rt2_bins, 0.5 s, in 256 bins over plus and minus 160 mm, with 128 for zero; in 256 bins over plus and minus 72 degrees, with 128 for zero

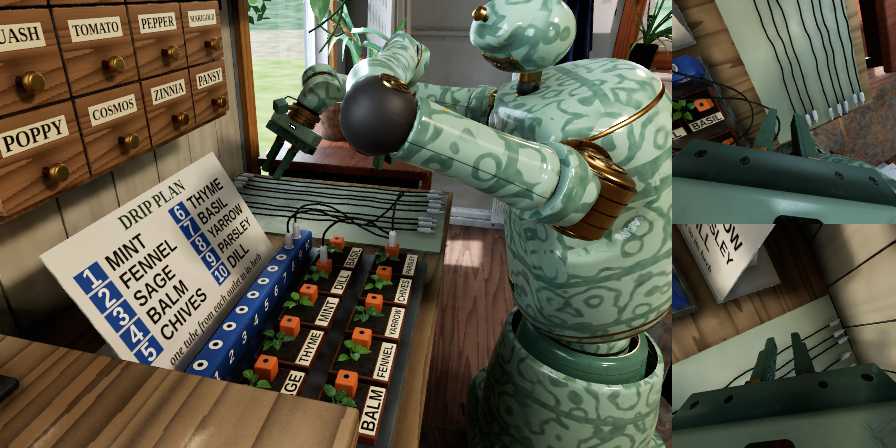R 687 -90 108, 50 25 -83, 85 -35 40, 22. L 442 -32 159, 13 -30 -94, -67 -73 14, 21. Base. Camera 422 881 463, 11 -89 -44, -99 -12 -1

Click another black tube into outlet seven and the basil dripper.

0 157 111 108 78 127 175 205 102 115 114 145 152 142 206 128 128 128
